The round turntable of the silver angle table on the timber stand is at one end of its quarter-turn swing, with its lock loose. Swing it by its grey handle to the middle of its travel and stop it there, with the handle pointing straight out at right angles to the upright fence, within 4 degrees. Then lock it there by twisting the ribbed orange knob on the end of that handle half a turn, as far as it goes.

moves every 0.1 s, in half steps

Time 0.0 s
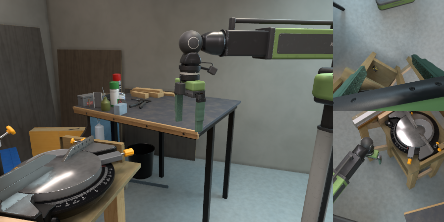C515 R517563442500600500546500411110e542496446

hold
R498500502
R488500510502498504500
R470498526506496512500
R448496546510494522500
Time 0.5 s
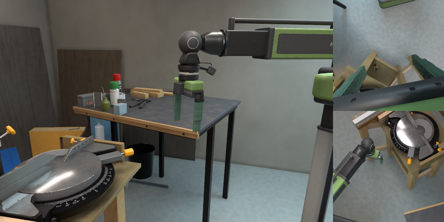C515 R515563444497600502547503412110e542496447

R425492571516490532500
R403482595524486542500
R383468619532480550500
R367448639542474558500
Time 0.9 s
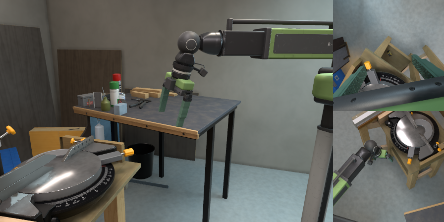C515 R499561459475596513551525418110e541496452

R357424655551468564500
R353398665561460566500
R357368667573454567500
R365342659585450567500
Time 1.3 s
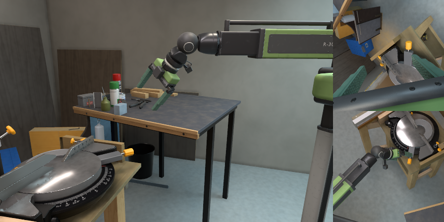C515 R477546485440573531551566444110e542496463

R379318641595444565500
R397304617602442561500
R419300585610438555500
R440306548614436549500
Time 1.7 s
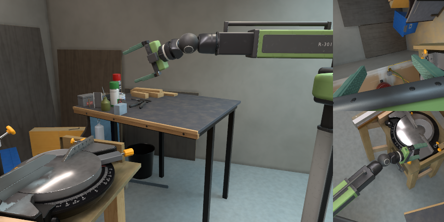C515 R460517504412530536534594503110e544496476

R460322514616434545500
R476348484616434539500
R490380460612436533500
R504416446608438527500
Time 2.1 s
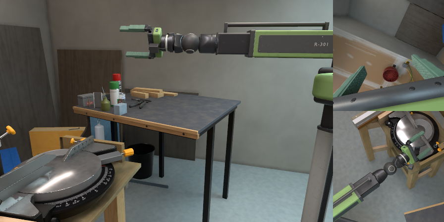C515 R456494501401496509503575566110e547496488

R516450444600438523500
R524474438592440521500
R532498438582444517500
R536516444572448513500
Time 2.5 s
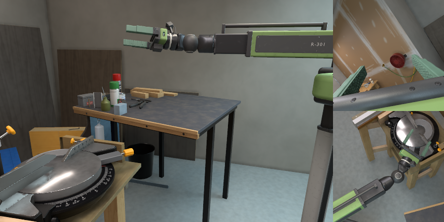C515 R459490492404490474472534590110e548496501

R540526454562454510500
R540532462552460508500
R536532472542466506500
R530528480532474504500
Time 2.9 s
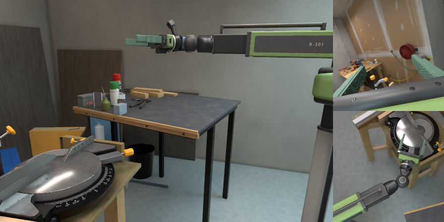C515 R466494486412497452452506588110e548496509

R520520488520482502500
R512512494
hold
R502502498502498500500
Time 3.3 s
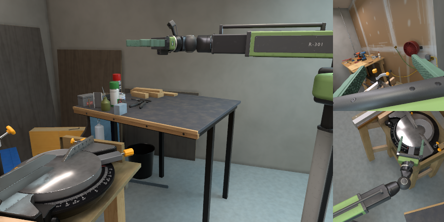C515 R468496485415500447447500585110e548496512

hold
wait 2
R498502500
R498508500e498508500
R498516500e500516500
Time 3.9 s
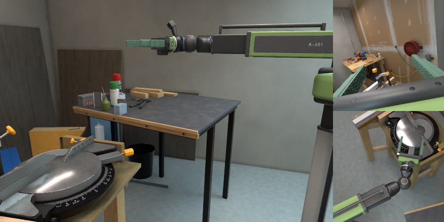C515 R467497485415500447447500585110e548497512

R500526500e500526500
R500534500e500534500
R500542500e500542500
R500550500e500550500
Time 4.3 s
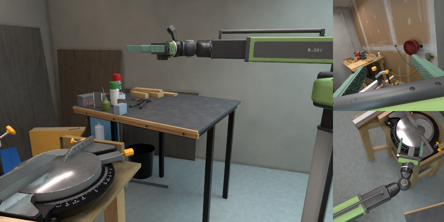C515 R467502485415500447447500585110e548501512

R500558500e500554500
R500566500e500558500
R500574500e500560500
R500572500e500560500
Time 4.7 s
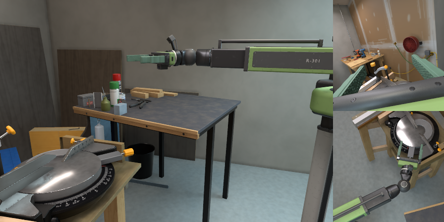C515 R468513485415501447447500585110e548511512

R500570500e500560500
R500568500e500560500
R500566500e500560500
R500568500e500560500
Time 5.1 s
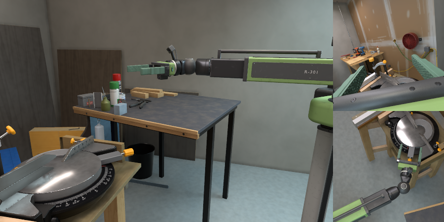C515 R468523485415501447447500585110e548521512

R500568498e500560500
R500568498e500560500
R500566498e500560500
R500566500e500560500
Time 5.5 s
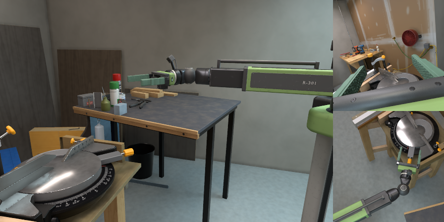C515 R468533485415502447447500585110e548531512

R500566500e500560500
R500564500e500560500
R498564500e500560500
R498566500e498560500
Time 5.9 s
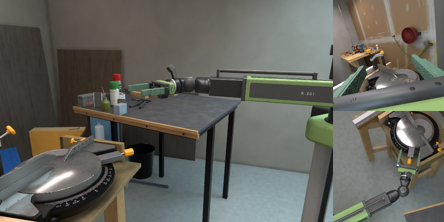C515 R468543485415501447447500585110e548541512

R500566500e500560500
R500568500e500560500
R500568500e500560500
R500568500e500560500
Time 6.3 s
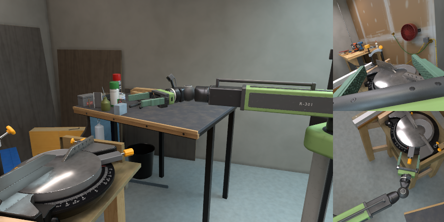C515 R468553485415502447447500585110e548551512

R500566500e500560500
R500566500e500560500
R500564500e500560500
R500564500e500560500
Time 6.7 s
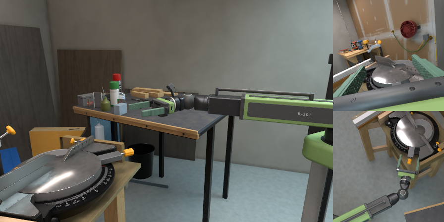C515 R468563485415502447447500585110e548561512

R500566500e500560500
R500566500e500560500
R500566500e500560500
R500564500e500560500
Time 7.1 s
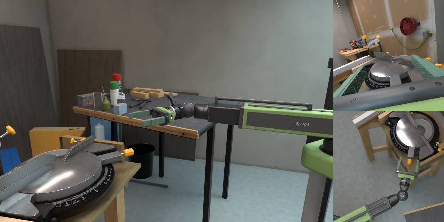C515 R468573485415502447447500585110e548571512

R500564500e500560500
R500566500e500560500
R500566500e500560500
R500566500e500560500
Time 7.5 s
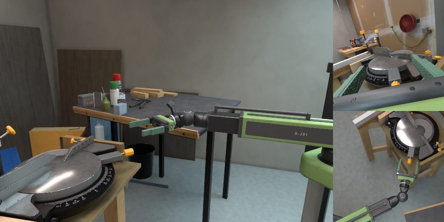C515 R468583485415501447447500585110e548581512

R500562500e500560500
R498554500e500560500
R498546500e500554500
R500536500e500542500
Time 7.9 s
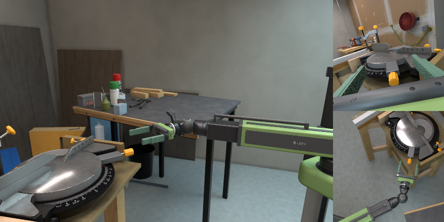C515 R467591485415500447447500585110e548590512

R500526500e500528500
R500516500e500516500
hold
hold
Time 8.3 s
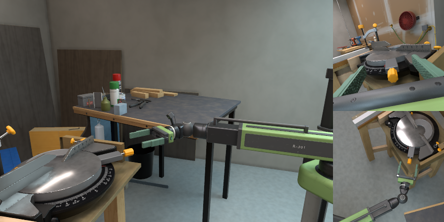C515 R467594485415500447447500585110e548594512

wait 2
R500510498e500508500
R500526498e500526500
R500546500e500544500
R500558500e500556500
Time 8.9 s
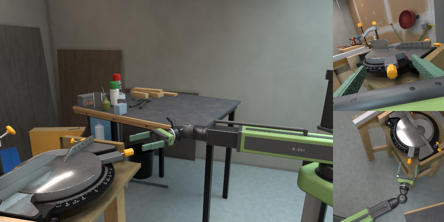C515 R467598485415500447447500585110e548597512

R500560500e500560500
R500550500e500550500
hold
R500514500
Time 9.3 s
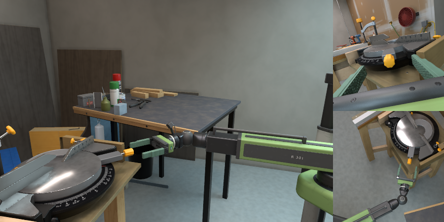C515 R468606485415500447447500585110e548606512

hold
hold
R496500498500500500460
R490500494500500500460
R480500488500500500460
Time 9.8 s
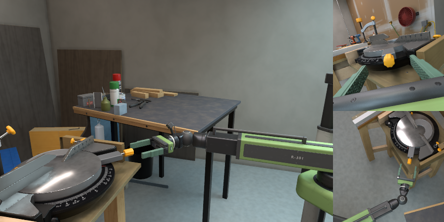C515 R467606485415500447447500585094e547606512

R470500480500500500467
R454500472
R440500462
R428500457
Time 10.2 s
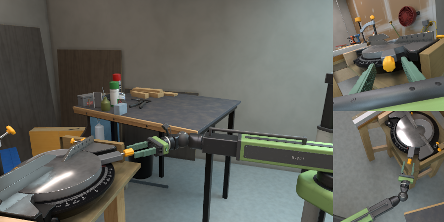C515 R461606481415500447447500585061e541606509

R424500451
R428500457
R438500460
R454500472500500500500
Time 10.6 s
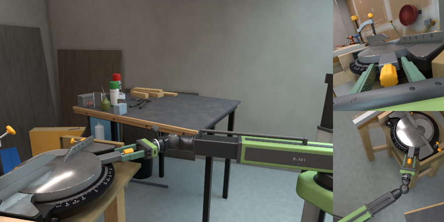C515 R449606474415500447447500585061e530606503

R470500480
R484500490
hold
hold
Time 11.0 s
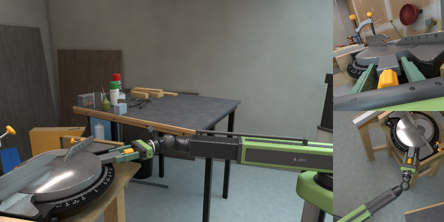C515 R445606471415500447447500585061e526606501

R500500500500500500460
R500500500500500500460
R500500500500500500460
R500500500500500500460
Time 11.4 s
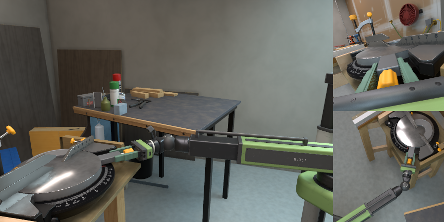C515 R445606471415500447447500585046e526606501

R500500500500500500490
R500500500500500500490
R500500500500500500490
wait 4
R506500490500506500500
R514500478500514500500
R522500460500526500500
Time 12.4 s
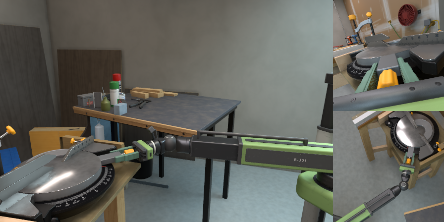C515 R446606469413500450450500587046e528606499

R526500446500534500500
R527500434500540500500
R525500424500546500500
R523500416500550500500
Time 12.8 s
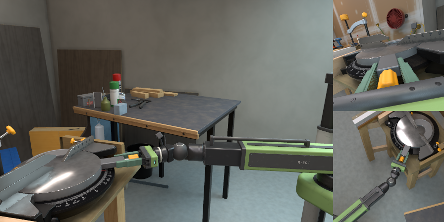C515 R451606459405500470470500595046e538606481

R517500414500550500500
R511500412500550500500
R505500412500550500500
R499500410500550500500
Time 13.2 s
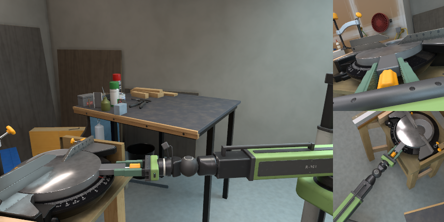C515 R453606446400500497497500600046e545606454

R495500412500550500500
R489500420500546500500
R487500430500542500500
R488500444500534500500
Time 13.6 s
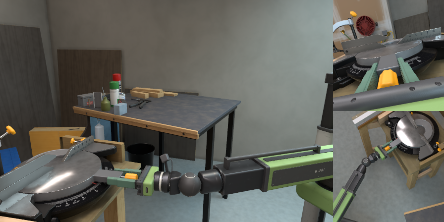C515 R452606433402500522522500598046e542606428

R488500458500526500500
hold
R496500488
hold
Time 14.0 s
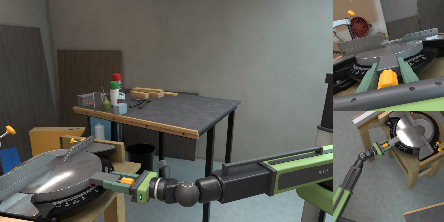C515 R451606429405500530530500595046e538606417

hold
hold
R498500500500502500510
R498500500500502500509
hold
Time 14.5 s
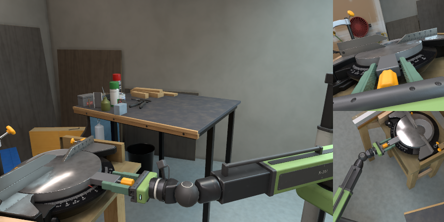C515 R451606429405500531531500595055e538606417

hold
R516498496
R542498488
R564498479
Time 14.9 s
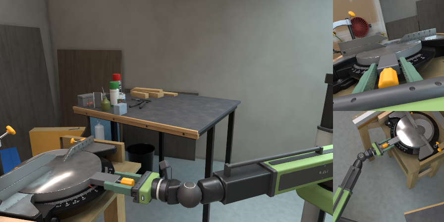C515 R454606428405500531531500595055e540606416

R570500477
R558500482
hold
R516500496500500500500
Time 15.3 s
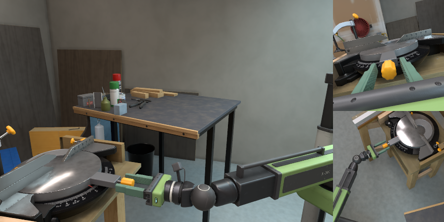C515 R463606425405500531531500595055e549606414

hold
R500500500
hold
R498500500500500500460
R500500500500500500460
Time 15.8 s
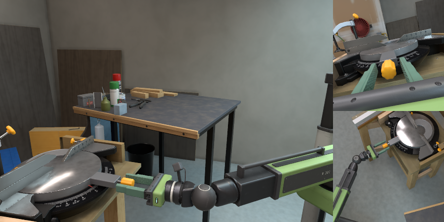C515 R463606425405500531531500595051e549606414

R500500500500500500460
R500500500500500500463
hold
hold
R500500500494500502500
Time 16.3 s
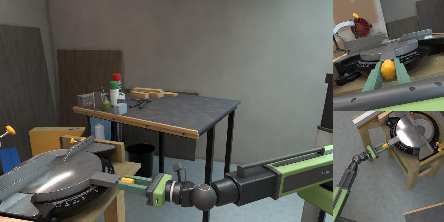C515 R463606425405500531531500595029e549606414

R500500500468500510500
R500500500436500521500
R500500500400500531500
R500500500378500539500
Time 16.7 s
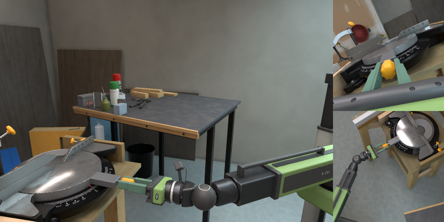C515 R463606425405500530529528591029e549606414

R500500500364500543500
R500500500360500545500
R500500500358500545500
R500500500356502545500
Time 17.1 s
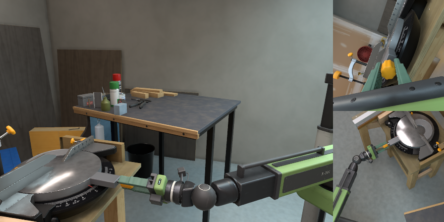C515 R463606425405500530515588546029e549606414

R500500500356502545500
R500500500356502545500
R500500500356502545500
R500500500356500545500
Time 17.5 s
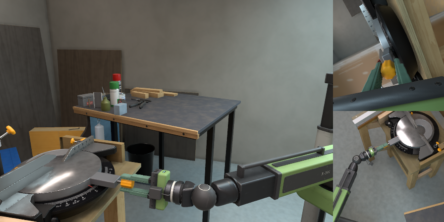C515 R463606425405500530490595470029e549606414

R500500500356500545500
R500500500358500545500
R500500500366500543500
R500500500376502539500
